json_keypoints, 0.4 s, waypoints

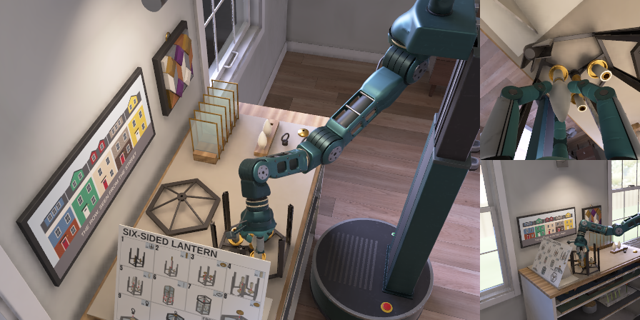R 391 505 975, 3 -5 -100, 41 -91 6, 30, tips 0 -24 152, 20 11 152, -20 12 152. Base. Camera 174 1265 2116, 23 -66 -71, -95 -30 -3
{"arm": {"points": [388.0, 511.6, 1094.3, 380.8, 528.1, 973.1, 401.2, 482.6, 976.0], "thumb": [0.0, -23.5, 152.2], "index": [19.7, 11.4, 152.3], "middle": [-20.3, 11.7, 152.2]}, "base": [0.0, 0.0, 0.000]}

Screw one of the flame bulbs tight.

{"arm": {"points": [388.2, 510.4, 1094.3, 391.4, 522.8, 973.8, 390.3, 487.9, 975.2], "thumb": [0.0, -16.0, 149.2], "index": [9.0, 5.1, 147.8], "middle": [-10.6, 6.2, 147.9]}}
